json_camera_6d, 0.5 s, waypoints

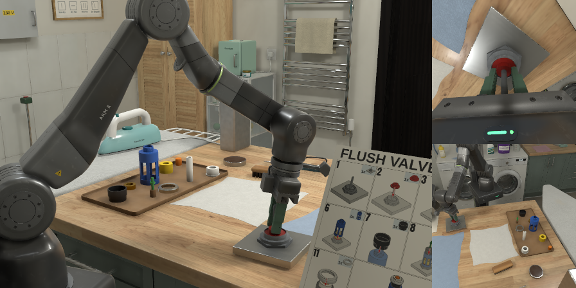R 130 179 1151, -16 96 24, 13 26 -96, 27. Base. Camera 1395, -1 -97 -26
{"arm": {"position": [0.130, 0.179, 1.151], "rotation": [0.979, 0.123, 0.162, 0.127, 0.257, -0.958], "gripper": 0.027}, "base": [0.000, 0.000, 0.000]}

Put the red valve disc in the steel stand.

{"arm": {"position": [0.130, 0.182, 1.151], "rotation": [0.979, 0.121, 0.162, 0.127, 0.258, -0.958], "gripper": 0.040}, "base": [0.000, 0.000, 0.000]}
